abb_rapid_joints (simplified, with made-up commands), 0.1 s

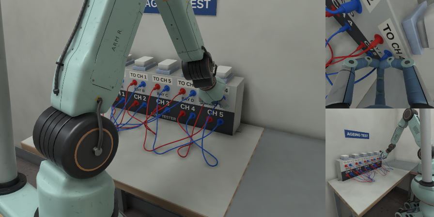R joints 4 14 126 -24 -16 78, 534 -11 148, 70 6 -71, 42 -84 35, 0, tips 0 -8 133, 5 4 131, -8 6 134. Torso joints 218. Base. Camera -275 -399 546, 71 56 -43, 61 -79 -3
MoveAbsJ [3.8,14.4,125.7,-24.5,-16.0,78.3], v10, fine, tool0;
g_MoveTo 0.3;
Set_thumb [0.0,-8.2,133.2];
Set_index [5.0,3.5,130.6];
Set_middle [-7.7,6.5,133.6];
Set_torso [218.0];
Set_base [0.0,0.0,0.0];

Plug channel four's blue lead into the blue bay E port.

MoveAbsJ [4.9,16.4,129.4,-18.5,-29.6,71.1], v300, fine, tool0;
g_MoveTo 7.4;
Set_thumb [0.0,7.8,120.2];
Set_index [-10.9,-6.5,115.0];
Set_middle [12.4,-7.0,113.1];
